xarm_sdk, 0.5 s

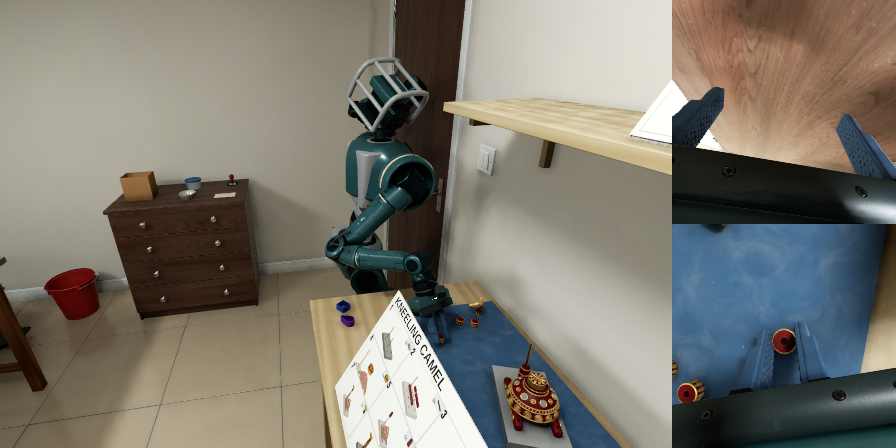R 23 -564 40, 16 -48 -86, -96 -29 -2, 22. L 214 455 408, 82 16 -55, 17 -98 -3, 110. Base. Camera -394 -1270 733, 17 89 -41, 98 -20 -3
right.set_servo_cartesian([23.1, -564.3, 40.1, -179.0, -30.5, -73.4])
right.set_gripper_position(167)
left.set_servo_cartesian([213.6, 455.4, 408.0, -177.4, -56.6, 7.7])
left.set_gripper_position(850)
base.move(0.0, 0.0, 0.0)

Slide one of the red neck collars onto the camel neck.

right.set_servo_cartesian([56.4, -616.7, 105.3, -179.1, -30.6, -73.3])
right.set_gripper_position(3)
base.move(-0.1, 0.1, 0.0)
